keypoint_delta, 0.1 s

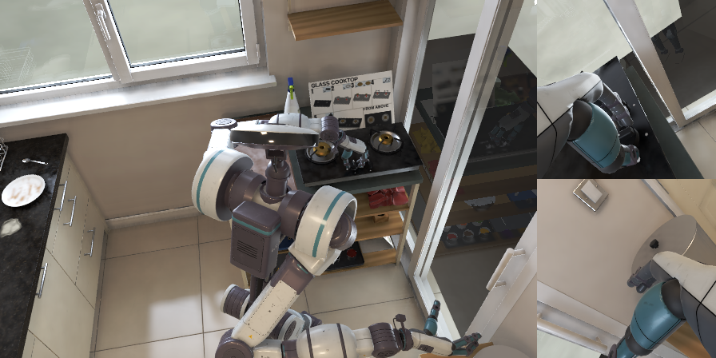R 477 1410 627, 71 17 68, 67 12 -73, 119, tips 21 -14 152, 30 130 154, 6 130 155. L 274 1556 1456, 0 100 0, -99 0 -14, 31, tips 21 -31 153, 30 -83 154, 6 -83 154. Base. Camera 1660, -6 74 67, 100 8 0

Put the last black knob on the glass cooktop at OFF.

R501500501t500500500i500500500m500500500 L501505501514501501484501497t502477494i500513496m500507498 B500500500
